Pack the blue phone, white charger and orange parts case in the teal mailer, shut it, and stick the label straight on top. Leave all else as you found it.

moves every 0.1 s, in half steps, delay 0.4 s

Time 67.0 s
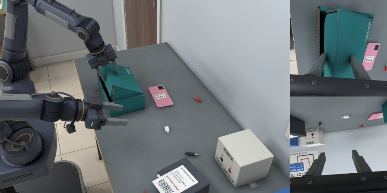C538 R478654435588539526473495596061e366597382 L459667512528595509590470531057e377584539

L494514500
L493512498500500503500
L493510498497500511500
L493506498493500519504
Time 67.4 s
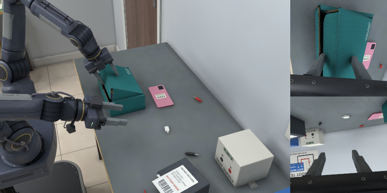C538 R478654435588539526473495596061e366597382 L458670512538592513587460529060e374583538

L490504498492502524500
L489506497492502526506
L487508498492500524500
L489506497493500519505
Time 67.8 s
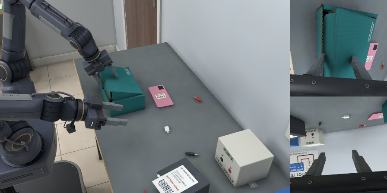C538 R478654435588539526473495596061e366597382 L457672512535593512588463530065e374583538

L486508496495500518500
L489510497493500517500
L489510497495500515500
L490510498495500512503
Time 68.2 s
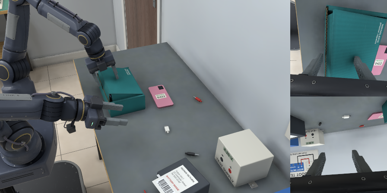C538 R478654435588539526473495596061e366597382 L455673511519598506593480531076e379585539

L493512498495500512500
L494512500497500511500
L494510500497500508500
L496508498497500506500
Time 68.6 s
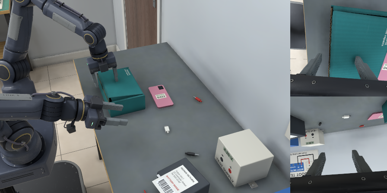C538 R478654435588539526474495596061e366597382 L454675511508600503594492532080e383587539

R497498500
hold
hold
L499488501
